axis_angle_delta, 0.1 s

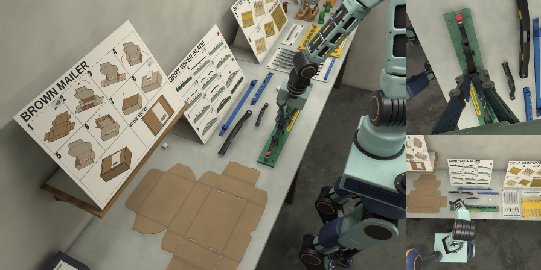R 350 -42 947, 17 0 -99, 99 -1 17, 14. Base. Camera 122 910 1926, 35 -58 -73, -89 -45 -7

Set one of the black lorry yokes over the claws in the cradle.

position: 0.1 0.1 -0.2; rotation: -0.74 -0.04 -0.67 0.4; gripper: 0.0
base: 0.0 0.0 0.0
